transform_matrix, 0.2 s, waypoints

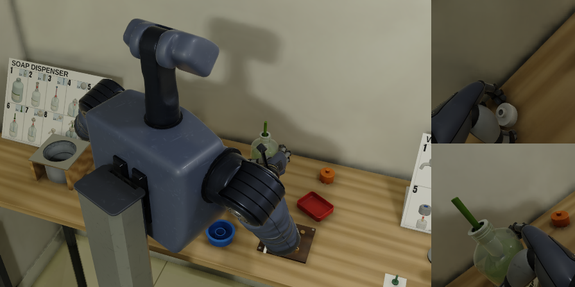R 605 142 944, 31 85 -42, 94 -34 0, 96, tips 15 -24 117, 21 117 117, 4 118 119, -13 118 115, -28 112 97. L 554 435 868, 0 0 -100, -98 -18 0, 60, tips 15 -9 124, 23 -85 125, 6 -84 125, -10 -40 66, -22 -39 60. Base. Camera -577 -716 2201, 57 52 -64, 67 -74 -1
right matrix: 0.143 0.940 0.310 0.605 0.397 -0.341 0.852 0.142 0.907 0.001 -0.422 0.944; gripper: 0.096; thumb: 0.015 -0.024 0.117; index: 0.021 0.117 0.117; middle: 0.004 0.118 0.119; ring: -0.013 0.118 0.115; little: -0.028 0.112 0.097
left matrix: 0.176 -0.984 0.001 0.554 -0.984 -0.176 -0.001 0.435 0.001 -0.001 -1.000 0.868; gripper: 0.060; thumb: 0.015 -0.009 0.124; index: 0.023 -0.085 0.125; middle: 0.006 -0.084 0.125; ring: -0.010 -0.040 0.066; little: -0.022 -0.039 0.060
base: 0.000 0.000 0.000

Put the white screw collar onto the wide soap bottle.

right matrix: 0.141 0.942 0.303 0.604 0.399 -0.335 0.854 0.142 0.906 0.001 -0.424 0.944; thumb: 0.015 -0.018 0.120; index: 0.021 0.114 0.119; middle: 0.004 0.113 0.122; ring: -0.013 0.113 0.118; little: -0.028 0.102 0.104
left matrix: 0.178 -0.984 0.002 0.554 -0.984 -0.178 -0.008 0.435 0.008 -0.001 -1.000 0.869; gripper: 0.052; thumb: 0.015 -0.014 0.124; index: 0.023 -0.080 0.125; middle: 0.006 -0.079 0.125; little: -0.021 -0.039 0.059
base: 0.001 0.000 0.000
